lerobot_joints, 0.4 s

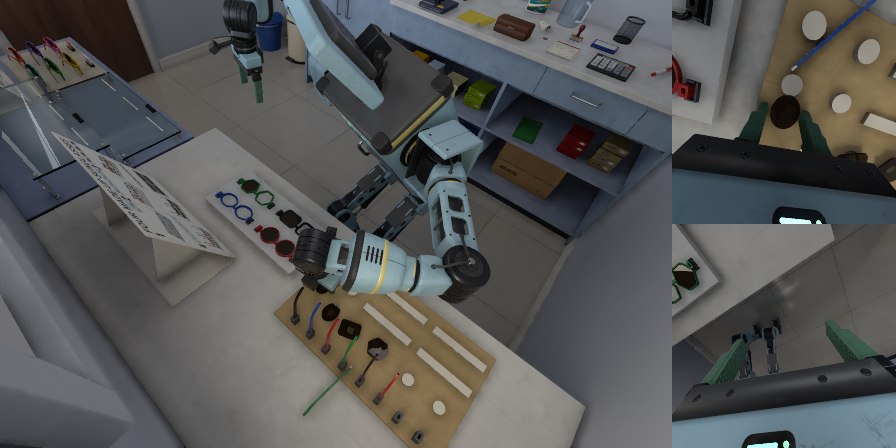R joints 22 132 40 117 134 -86 46, 401 -278 204, 0 0 -100, 0 -100 0, 110. L joints 127 61 -84 102 -79 102 -113, 489 335 23, -19 -6 -98, -40 92 2, 44. Torso joints 251. Base. Camera 702 662 793, -35 -49 -80, -85 52 6
{"right_j1.pos": 21.7, "right_j2.pos": 132.2, "right_j3.pos": 39.6, "right_j4.pos": 117.4, "right_j5.pos": 134.3, "right_j6.pos": -86.2, "right_j7.pos": 46.3, "right_grip.pos": 100, "left_j1.pos": 126.5, "left_j2.pos": 60.6, "left_j3.pos": -83.6, "left_j4.pos": 101.9, "left_j5.pos": -78.5, "left_j6.pos": 102.1, "left_j7.pos": -113.2, "left_grip.pos": 40, "t1.pos": 251.4, "forward.pos": 0.0, "left.pos": 0.0, "turn_left.pos": 0.0}

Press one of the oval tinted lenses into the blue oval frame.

{"right_j1.pos": 21.7, "right_j2.pos": 132.1, "right_j3.pos": 39.6, "right_j4.pos": 117.4, "right_j5.pos": 134.3, "right_j6.pos": -86.2, "right_j7.pos": 46.3, "right_grip.pos": 100, "left_j1.pos": 127.3, "left_j2.pos": 60.3, "left_j3.pos": -83.0, "left_j4.pos": 101.2, "left_j5.pos": -78.0, "left_j6.pos": 103.3, "left_j7.pos": -113.3, "left_grip.pos": 30, "t1.pos": 251.4, "forward.pos": 0.0, "left.pos": 0.0, "turn_left.pos": 0.0}
